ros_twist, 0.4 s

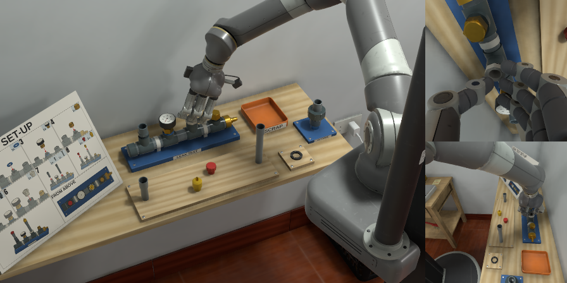R 710 41 114, 22 26 -94, -79 62 -1, 7, tips 0 -16 175, 30 15 178, 0 14 178, -30 14 178. Base. Camera -484 941 1395, 56 -46 -68, -64 -77 -1

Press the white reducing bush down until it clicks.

twist: {linear: {x: 0.000, y: 0.000, z: -0.012}, angular: {x: 0.00, y: 0.00, z: 0.00}}
gripper: {position: 0.000}
thumb: {thumb_x: 0.000, thumb_y: -0.001, thumb_z: 0.002}
index: {index_x: 0.000, index_y: 0.000, index_z: 0.000}
middle: {middle_x: 0.000, middle_y: -0.003, middle_z: 0.000}
ring: {ring_x: 0.000, ring_y: -0.001, ring_z: 0.001}
cmd_vel: {linear: {x: 0.000, y: 0.000}, angular: {z: 0.000}}
